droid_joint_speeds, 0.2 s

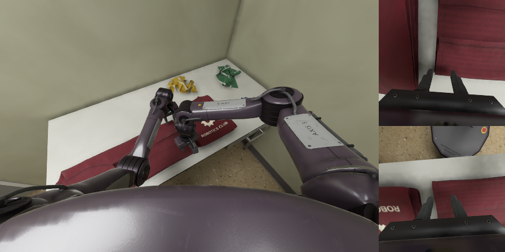R joints 77 9 -106 87 -71 -13 138, 404 13 851, 0 0 -100, -51 86 0, 41. L joints 28 -5 -9 67 -5 -95 46, 584 120 852, 0 0 -100, -51 86 0, 41. Torso joints 805. Base. Head 0 57. Camera 126 0 1502, 54 0 -84, 0 -100 0

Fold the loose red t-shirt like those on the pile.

[-0.06, 0.04, -0.04, 0.03, 0.05, -0.06, -0.01, 0.65, -0.03, 0.01, -0.01, -0.04, 0.01, 0.07, 0.00, 0.65, 0.000, 0.000, 0.000, 0.00, 0.00, 0.00]
